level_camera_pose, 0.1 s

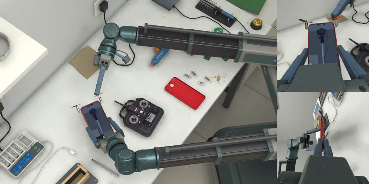R -102 1510 849, -21 32 -93, -11 93 34, 4. L -90 1547 728, -42 47 77, 88 0 48, 78. Camera 1636, 3 87 49, 100 -3 0
R475877462479532407489593534004 L478887432458547577588500548078

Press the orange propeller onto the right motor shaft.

R475877462479531407488593534000 L477887432457547578588500548068
